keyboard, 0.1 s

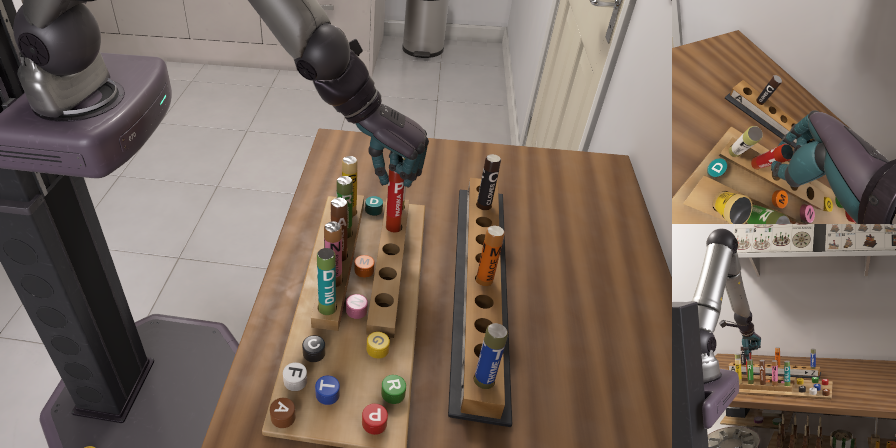R 94 550 746, 0 100 0, 99 0 -16, 11, tips 15 27 124, 16 61 126, 6 44 68, -10 40 60, -21 40 54. Base. Camera 685, 0 65 76, 100 1 0

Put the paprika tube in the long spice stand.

> d3 r10 s3 x11 middle 0 0 -2 ring 0 1 -1 little 0 0 -1
